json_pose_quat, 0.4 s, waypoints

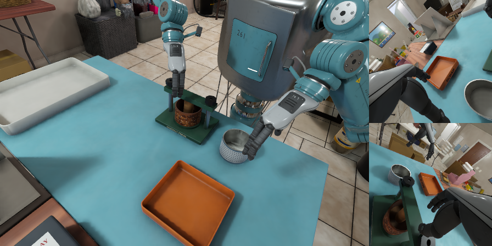R 482 5 154, 0 0 -100, 53 85 0, 44, tips 17 20 124, 21 78 126, 4 78 125. L 446 319 166, 0 0 -100, -100 0 0, 96, tips 15 12 123, 21 -106 124, 4 -106 125. Base. Camera 806 447 517, -46 -56 -69, -80 59 6
{"right": {"position": [0.482, 0.005, 0.154], "rotation": [0.001, -0.278, -0.961, 0.000], "gripper": 0.044, "thumb": [0.017, 0.020, 0.124], "index": [0.021, 0.078, 0.126], "middle": [0.004, 0.078, 0.125]}, "left": {"position": [0.446, 0.319, 0.166], "rotation": [0.000, 0.707, -0.707, 0.000], "gripper": 0.096, "thumb": [0.015, 0.012, 0.123], "index": [0.021, -0.106, 0.124], "middle": [0.004, -0.106, 0.125]}, "base": [0.000, 0.000, 0.000]}

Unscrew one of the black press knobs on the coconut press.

{"right": {"position": [0.480, -0.028, 0.154], "rotation": [0.001, -0.271, -0.963, -0.001], "gripper": 0.050, "thumb": [0.016, 0.013, 0.124], "middle": [0.004, 0.079, 0.125]}}
